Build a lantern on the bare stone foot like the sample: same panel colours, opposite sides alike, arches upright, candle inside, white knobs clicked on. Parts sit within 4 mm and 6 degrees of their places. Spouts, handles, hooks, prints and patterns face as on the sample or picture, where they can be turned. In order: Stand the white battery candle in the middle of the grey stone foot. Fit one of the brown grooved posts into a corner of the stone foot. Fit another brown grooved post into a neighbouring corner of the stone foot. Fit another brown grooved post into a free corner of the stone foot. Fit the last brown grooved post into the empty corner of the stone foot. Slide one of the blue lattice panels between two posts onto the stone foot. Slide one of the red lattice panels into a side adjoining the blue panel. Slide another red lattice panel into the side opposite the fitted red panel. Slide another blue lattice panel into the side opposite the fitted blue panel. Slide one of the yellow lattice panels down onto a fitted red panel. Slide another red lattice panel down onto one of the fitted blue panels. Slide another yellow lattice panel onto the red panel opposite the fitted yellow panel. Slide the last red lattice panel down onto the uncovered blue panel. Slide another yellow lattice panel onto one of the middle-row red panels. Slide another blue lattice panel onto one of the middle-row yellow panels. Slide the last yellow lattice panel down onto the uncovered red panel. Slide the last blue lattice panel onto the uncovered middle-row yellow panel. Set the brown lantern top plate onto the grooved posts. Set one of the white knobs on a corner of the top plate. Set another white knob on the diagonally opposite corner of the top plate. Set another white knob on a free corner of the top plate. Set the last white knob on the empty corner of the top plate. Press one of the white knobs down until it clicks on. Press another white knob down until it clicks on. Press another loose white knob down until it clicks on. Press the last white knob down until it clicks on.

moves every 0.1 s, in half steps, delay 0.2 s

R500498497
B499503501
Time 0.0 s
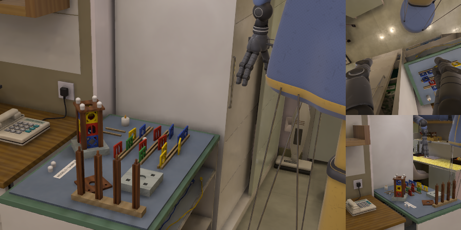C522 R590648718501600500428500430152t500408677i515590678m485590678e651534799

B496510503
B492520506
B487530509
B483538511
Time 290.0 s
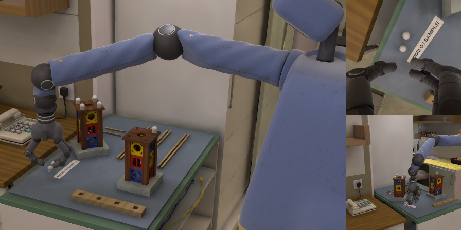C522 R394714638500600500600500508029t500473659i515525661m485525660e500596646

R498490510500532500500
R495502515500552500500
R492510521500566500500e488534484
R494512522500570500500e488522481
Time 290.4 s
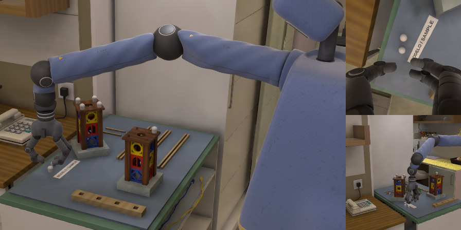C522 R394712640500600500599500490029t500473659i515525661m485525660e500596646

R495516518500560500500e486524480
R497518511500542500500e486530483
R500522506500522500500
R501526501
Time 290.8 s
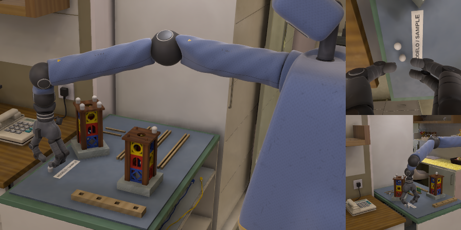C522 R392716645500600500585500447029t500473659i515525661m485525660e499601644

R501526499
R503522497501500501500
R501510499
R501500499
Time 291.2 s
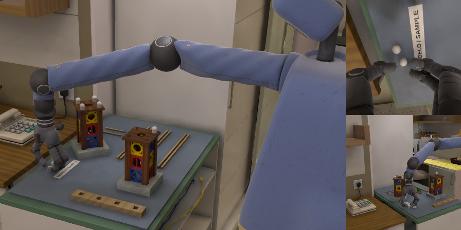C522 R392722646500600500581499442029t500473659i515525661m485525660e498605643

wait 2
Rt500505500i500495500m500496500
Rt500506500i500494500m500495500
Rm500495500
Rt500503500i500494500m500495500
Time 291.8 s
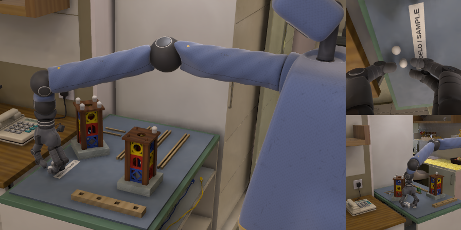C522 R392723646500600500581500441028t500474659i515524661m485524660e498606644

Rt500502500i500495500m500495500
Rt500503500m500495500
Rt500504500
Rt500501499i500497499m500498499
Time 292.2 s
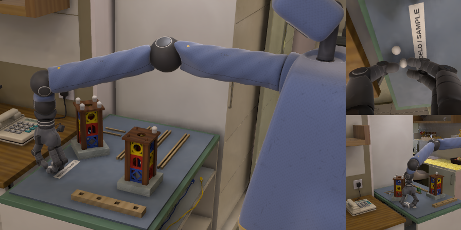C522 R392723646500600500581500441015t500480659i515517661m485518660e498606644

Rt500504497i500494497m500496498
Rt500507495i500491496m500494497
R502496496t500506497i500493497m500496498
R502486496m500497499
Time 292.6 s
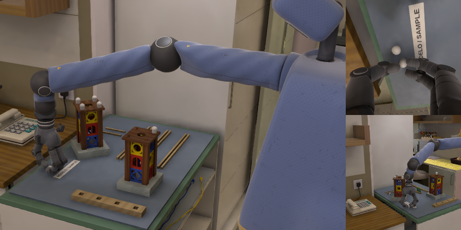C522 R392722646500600500581500441010t500482658i515515661m485514659e498606644

R503470497t500503499i500494498m500500501
R506444497t500501500i500495498m500503502
R510422493i500496498e504446502
R523406489e512428513
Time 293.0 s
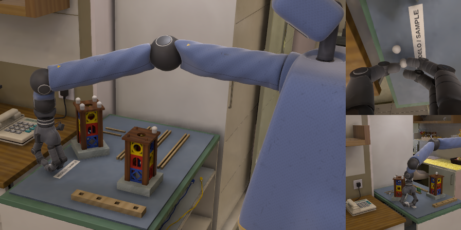C522 R392720646500600500581500441008t500482658i515515661m485510658e498604644

R537398484t500501499e525408523
R559404478e540404539
R577416468
R593428465e559430560
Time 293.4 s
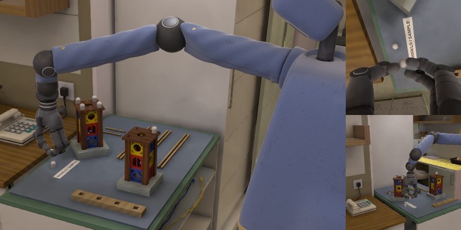C522 R396701644499600501581501441010t500482659i515515661m485513659e504587650

R605442459t500501500e561428553
R612450455i500497499e562438551
R613452454e563454553
R615454455i500498499m500501501e562462549
